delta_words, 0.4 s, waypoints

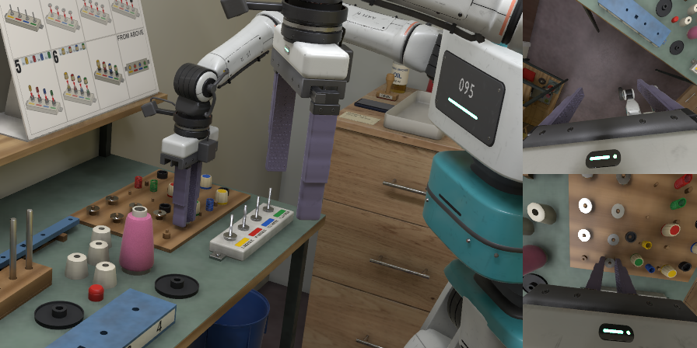R -72 668 1487, 0 100 0, 44 0 90, 24. L 72 354 908, 0 100 0, -23 0 97, 128. Camera 696, 4 36 93, 99 -11 0

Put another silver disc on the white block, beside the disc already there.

R right 12 up 59 near 2 tipaway 0 close 24 L right 0
